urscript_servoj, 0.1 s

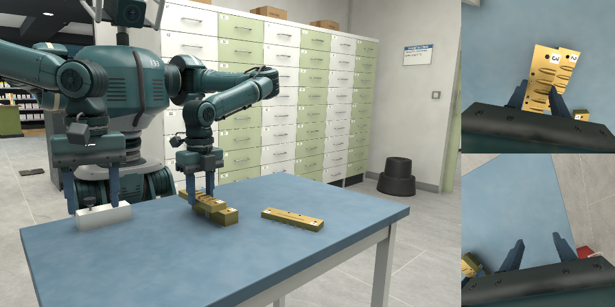R joints 105 44 -115 93 -80 76 -126, 498 -238 128, 0 0 -100, -16 -99 0, 58. L joints 89 19 -105 98 -93 76 80, 422 31 61, 0 1 -100, -1 100 1, 42. Torso joints 431. Base. Camera 1056 -373 320, -77 61 -19, 62 79 0
servoj([1.8274, 0.7682, -1.9991, 1.6215, -1.3929, 1.3213, -2.1923]) # right
rq_move(121) # right
servoj([1.5508, 0.3304, -1.8240, 1.7106, -1.6296, 1.3253, 1.4030]) # left
rq_move(158) # left
set_torso([0.431])
set_base([0.000, 0.000, 0.0000])

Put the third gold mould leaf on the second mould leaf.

servoj([1.8284, 0.7680, -1.9993, 1.6243, -1.3940, 1.3213, -2.1894]) # right
servoj([1.5567, 0.3700, -1.8262, 1.7454, -1.6341, 1.3245, 1.3983]) # left
rq_move(186) # left
set_base([0.000, 0.000, 0.0004])
